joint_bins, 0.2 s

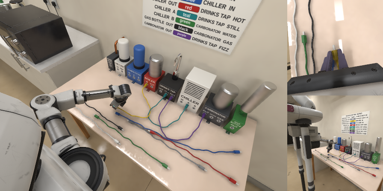R joints -83 92 102 115 -67 -94 -130, 628 289 56, -4 42 -91, 99 11 1, 17. Torso joints 670. Base. Camera 267 -168 829, 54 35 -76, 57 -82 3

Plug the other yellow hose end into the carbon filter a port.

130 137 121 122 125 140 167 0 134 128 128 128
